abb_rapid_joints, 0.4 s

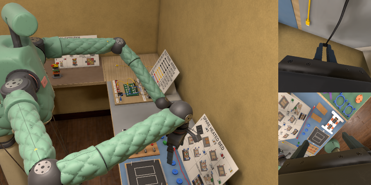R joints 97 75 -89 98 -87 97 -116, 728 -596 434, 0 0 -100, -65 -76 0, 110. L joints 86 16 -122 75 35 -56 -72, 1003 56 80, 72 16 -67, -24 97 -2, 14. Torso joints 813. Base. Camera 424 -1307 1246, 17 81 -56, 98 -19 2
T_ROB_R: MoveAbsJ [97.5,74.8,-89.3,98.2,-87.2,97.1,-116.3], vmax, fine, tool0;
T_ROB_R: g_MoveTo 110.0;
T_ROB_L: MoveAbsJ [85.6,16.4,-122.2,75.5,35.5,-55.7,-71.8], vmax, fine, tool0;
T_ROB_L: g_MoveTo 13.7;
Set_torso [812.9];
Set_base [0.0,0.0,0.0];

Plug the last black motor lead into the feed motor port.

T_ROB_R: MoveAbsJ [97.4,74.7,-89.4,98.1,-87.3,96.9,-116.3], vmax, fine, tool0;
T_ROB_L: MoveAbsJ [87.5,19.2,-114.4,77.8,59.9,-74.6,-65.3], vmax, fine, tool0;
T_ROB_L: g_MoveTo 0.0;
Set_torso [814.8];
